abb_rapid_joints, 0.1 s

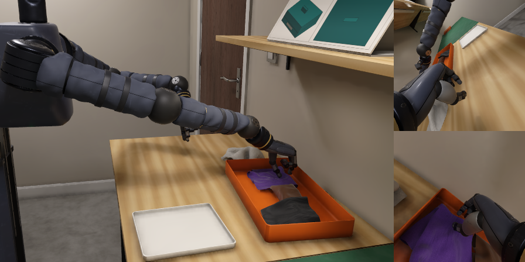R joints 71 0 -93 25 46 -31 51, 800 -77 32, 22 0 -98, 97 2 22, 10, tips 15 29 124, 15 65 126, 7 43 74, -10 40 66, -22 39 60. L joints 49 50 -57 95 104 -59 -57, 509 151 95, 3 -21 -98, -12 97 -21, 10, tips 15 -29 125, 15 -65 125, 7 -44 74, -10 -40 66, -21 -39 60. Torso joints 704. Base. Camera 265 -1173 520, 20 94 -28, 98 -20 2
T_ROB_R: MoveAbsJ [71.2,0.0,-92.5,24.5,45.7,-30.6,50.7], vmax, fine, tool0;
T_ROB_R: g_MoveTo 10.1;
T_ROB_R: Set_thumb [14.8,28.8,124.4];
T_ROB_R: Set_index [14.9,64.9,125.7];
T_ROB_R: Set_middle [6.6,42.9,73.5];
T_ROB_R: Set_ring [-9.8,39.9,66.2];
T_ROB_R: Set_little [-21.5,39.3,60.0];
T_ROB_L: MoveAbsJ [49.0,49.9,-57.0,94.9,104.0,-59.2,-56.9], vmax, fine, tool0;
T_ROB_L: g_MoveTo 9.9;
T_ROB_L: Set_thumb [15.2,-29.3,124.6];
T_ROB_L: Set_index [15.3,-64.8,125.3];
T_ROB_L: Set_middle [6.5,-43.6,73.7];
T_ROB_L: Set_ring [-9.8,-40.2,65.8];
T_ROB_L: Set_little [-21.5,-39.2,59.7];
Set_torso [703.9];
Set_base [0.0,0.0,0.0];

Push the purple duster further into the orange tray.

T_ROB_R: MoveAbsJ [71.8,2.1,-93.4,28.8,41.9,-31.1,55.7], vmax, fine, tool0;
T_ROB_R: g_MoveTo 9.9;
T_ROB_R: Set_thumb [14.8,28.1,124.6];
T_ROB_R: Set_index [14.7,64.6,125.6];
T_ROB_R: Set_middle [6.5,42.4,72.9];
T_ROB_R: Set_ring [-9.9,40.7,65.9];
T_ROB_R: Set_little [-21.3,39.3,60.1];
T_ROB_L: MoveAbsJ [49.0,49.9,-57.0,94.9,104.0,-59.2,-56.8], vmax, fine, tool0;
T_ROB_L: g_MoveTo 9.7;
T_ROB_L: Set_thumb [15.2,-29.0,124.4];
T_ROB_L: Set_index [15.4,-64.9,125.3];
T_ROB_L: Set_middle [6.5,-43.3,73.7];
T_ROB_L: Set_ring [-9.9,-40.3,65.1];
T_ROB_L: Set_little [-21.5,-39.4,59.5];
